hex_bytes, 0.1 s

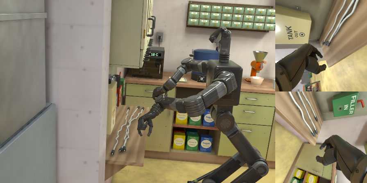R 207 692 2406, 17 79 59, -96 0 27, 16, tips 15 25 124, 15 68 125, 6 44 74, -10 40 66, -21 39 59. L 84 692 1678, 4 79 -61, 100 0 6, 15, tips 15 -25 124, 15 -68 125, 6 -44 75, -10 -40 66, -21 -39 60. Base. Camera 794, 2 25 97, 100 -6 0

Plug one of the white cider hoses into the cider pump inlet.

81284B813800800800D648008008008008008008008008008008008008008008008187C2807800800800D79800800800800800800800800800800800800800800800800800800
